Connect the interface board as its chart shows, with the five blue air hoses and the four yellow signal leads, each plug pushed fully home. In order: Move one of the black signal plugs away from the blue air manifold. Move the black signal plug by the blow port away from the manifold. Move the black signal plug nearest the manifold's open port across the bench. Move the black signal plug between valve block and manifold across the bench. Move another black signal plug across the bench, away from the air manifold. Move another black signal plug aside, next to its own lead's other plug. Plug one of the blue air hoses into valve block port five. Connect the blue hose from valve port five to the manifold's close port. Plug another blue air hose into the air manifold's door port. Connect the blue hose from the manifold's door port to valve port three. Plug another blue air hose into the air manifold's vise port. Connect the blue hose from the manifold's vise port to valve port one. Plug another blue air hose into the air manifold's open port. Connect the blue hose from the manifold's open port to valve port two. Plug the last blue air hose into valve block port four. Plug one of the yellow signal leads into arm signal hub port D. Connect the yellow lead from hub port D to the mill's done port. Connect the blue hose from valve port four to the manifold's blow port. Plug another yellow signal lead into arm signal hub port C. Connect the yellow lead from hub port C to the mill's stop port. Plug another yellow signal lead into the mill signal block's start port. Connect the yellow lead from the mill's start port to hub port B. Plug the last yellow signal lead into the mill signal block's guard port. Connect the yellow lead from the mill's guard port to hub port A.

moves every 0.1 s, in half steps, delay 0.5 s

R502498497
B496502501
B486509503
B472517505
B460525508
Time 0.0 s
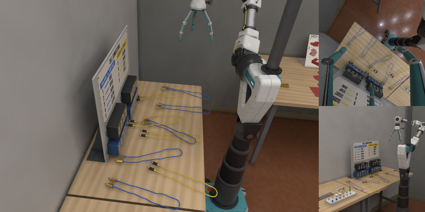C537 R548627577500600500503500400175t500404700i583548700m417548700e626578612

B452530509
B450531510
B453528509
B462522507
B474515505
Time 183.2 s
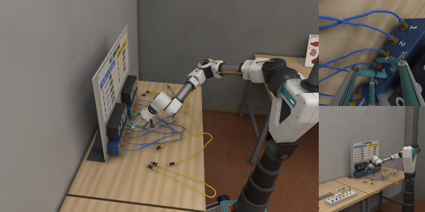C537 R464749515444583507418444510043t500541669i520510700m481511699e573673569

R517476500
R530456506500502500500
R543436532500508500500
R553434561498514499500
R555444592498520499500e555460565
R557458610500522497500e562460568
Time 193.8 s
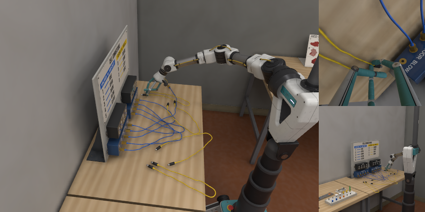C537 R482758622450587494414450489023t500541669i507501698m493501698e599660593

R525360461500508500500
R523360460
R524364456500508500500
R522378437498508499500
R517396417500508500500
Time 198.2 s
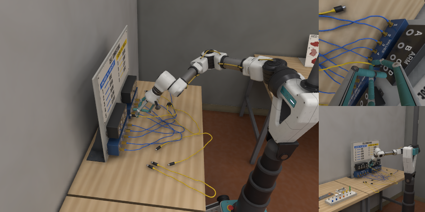C537 R473724520450586507414450511023t500541669i507501698m493501698e576662577

R490496500
R490496498
R490496498
R488494499
R486496500
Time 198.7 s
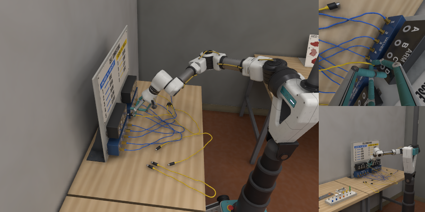C537 R468723521451587507414450513023t500541669i507501698m493501698e574662575

R487496501
hold
hold
hold
R510496500e508492510
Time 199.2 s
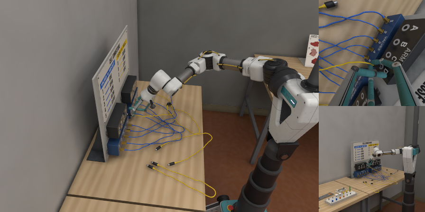C537 R467723521451587507414450513023t500541669i507499697m493499697e573662574

R526496498
R537496496
R542496495
R533494494
hold
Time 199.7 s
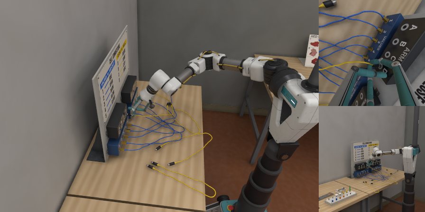C537 R466723520451587507414450513024t500541669i506496697m493497696e572662573

hold
hold
hold
hold
R494498498
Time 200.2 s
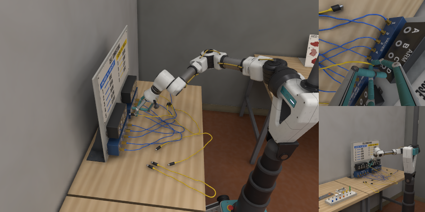C537 R472722520450586507415450513023t500541669i506500698m493500698e575661577

R487498498500498500500
R481498499500496500500
R481498499
R484498501502496501500
R487498501
R490496500
R490496500
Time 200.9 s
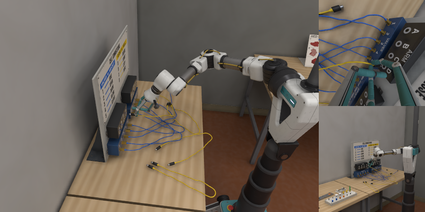C537 R471722520450587507414450513023t500541669i506500698m493500698e575661576

R491498499
R491498499
R488498499
R488498499
R488496499
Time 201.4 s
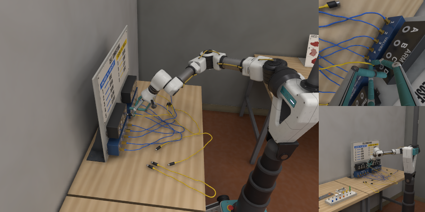C537 R467723520450586506414450510023t500541669i506500698m493500698e573661575

hold
hold
hold
hold
R493498500501500508500
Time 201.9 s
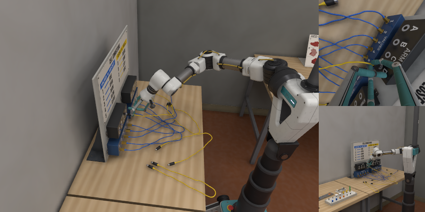C537 R466723521450587507414450510023t500541669i506499698m493499697e572661574

R488498499501500516500
R484498501501500523500
R483496500502500526500
R479494502
R477494501
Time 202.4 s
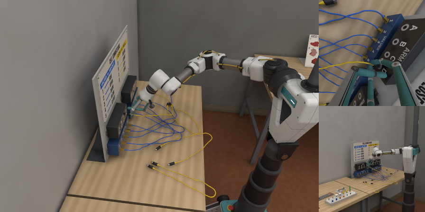C537 R465723521450587507414450510023t500541669i506498697m493498697e572661574

R477492501
R486496500
R496496499i492511501m510510501
R506500499i489516501m514514501
R513500499501502496500i488515501m516513501e504492505
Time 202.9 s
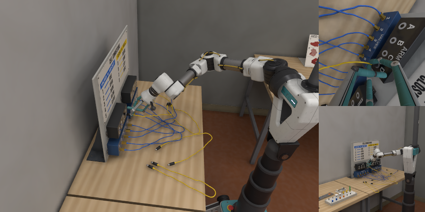C537 R463722521440580507421440510027t500541669i506493696m493493696e575664575

R516502499498500489500i486514499m520511498e499484504
R511500498498500489500i481511496m524508495e496488499
R505500496499500492500i476508492m528505490e497490500
R502498497
hold
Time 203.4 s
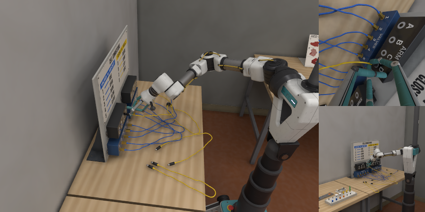C537 R463722521440579507421439510026t500541669i507496697m492496698e575664575

hold
hold
Ri510506500m490506500
Ri513507499m487507499
Ri513507499m487507499
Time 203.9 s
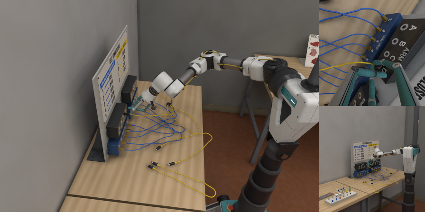C537 R465723521444583507418444510025t500541669i507504700m494504700e574662576

R501498498i508503501m491505501
Ri497498501m502499501
Ri494497501m505497501
Ri494497500m506496500
hold
Ri498499500
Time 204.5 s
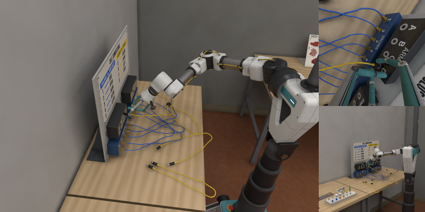C537 R464723521444583507418444510044t500541669i520511698m482511699e574662575

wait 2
R520478499
R539462503
R570462519
R594482536500498500500
R609504561501496498500
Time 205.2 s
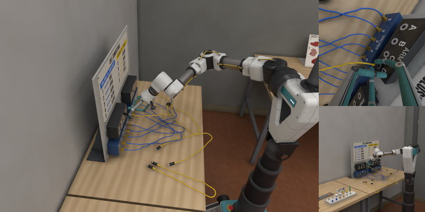C537 R465723521444583507418444510035t500541669i513508700m487508700e574662576

R609516578
R590514599500496497500
R567510617500494497500
R543502630501492496500
R529498640501492496500
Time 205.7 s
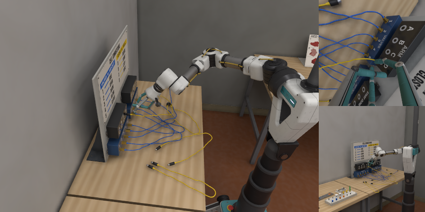C537 R473719523444583507418444510035t500541669i513507700m487508700e580660581

R522498640501492496500
R518496642500494497500
R518496642500494497500
R518494642500494497500
R518496642500494497500
